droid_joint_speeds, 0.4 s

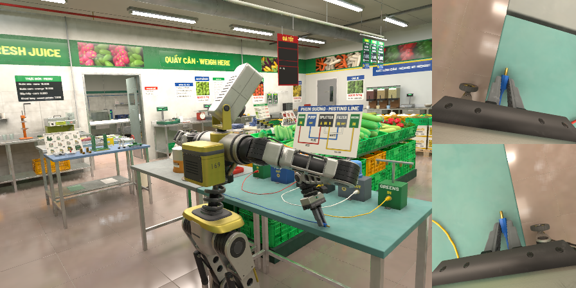R joints 63 63 -94 127 53 -99 157, 309 -314 17, 2 -42 -91, -100 -4 0, 14. L joints 91 76 -126 129 -126 85 -26, 279 389 17, -2 42 -91, 100 5 0, 14. Torso joints 450. Base. Camera -736 -972 552, 60 79 -15, 79 -61 -5

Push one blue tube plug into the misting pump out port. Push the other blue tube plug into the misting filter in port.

[0.04, 0.02, 0.03, 0.04, 0.04, -0.04, -0.05, 1.00, 0.05, 0.04, 0.03, 0.04, 0.03, 0.05, -0.08, 1.00, 0.000, 0.000, 0.000, 0.000]
